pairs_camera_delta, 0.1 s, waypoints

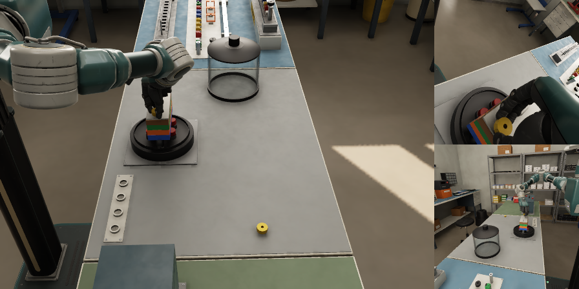R -157 -88 1154, 0 77 64, -48 -56 68, 16, tips 15 30 124, 24 60 125, 7 62 125, -10 43 56, -22 42 51. Base. Camera 832, 0 -76 -65

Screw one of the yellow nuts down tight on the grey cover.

position x=+0 y=+1 z=+0 rotation rx=+0.4 ry=+20.2 rz=+16.6 grip=-14 thumb thumb_x=+2 thumb_y=+19 thumb_z=-7 index index_x=-2 index_y=-7 index_z=-3 middle middle_x=-1 middle_y=-10 middle_z=-4 ring ring_x=+0 ring_y=+0 ring_z=+0 little little_x=+0 little_y=+0 little_z=+0 | base forward=+0 left=+0 turn_left=+0.0
